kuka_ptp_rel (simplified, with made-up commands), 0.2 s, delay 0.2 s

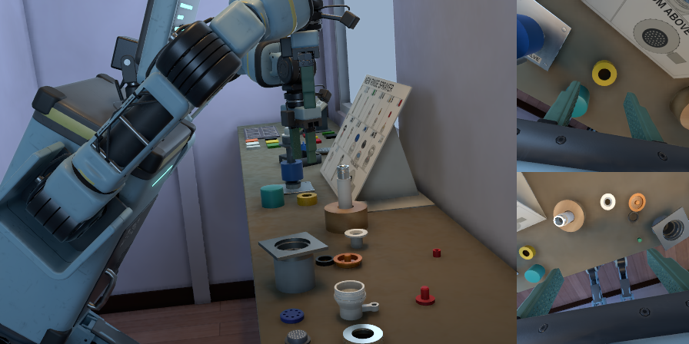R joints 164 14 -91 70 -56 109 -118, 495 -61 284, 0 0 -100, 0 -100 0, 110. L joints -7 136 57 110 122 -83 86, 468 229 116, 0 0 -100, 51 -86 0, 58. Torso joints 280. Base. Camera 506 -1189 412, -10 97 -22, 99 8 -10

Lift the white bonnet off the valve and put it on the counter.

R: PTP_REL {A1 -0.01, A2 -0.07, A3 -0.01, A4 -0.10, A5 -0.02, A6 0.02, A7 -0.03}
L: PTP_REL {A1 2.79, A2 -4.95, A3 1.12, A4 -1.22, A5 -0.18, A6 -6.09, A7 -10.65}
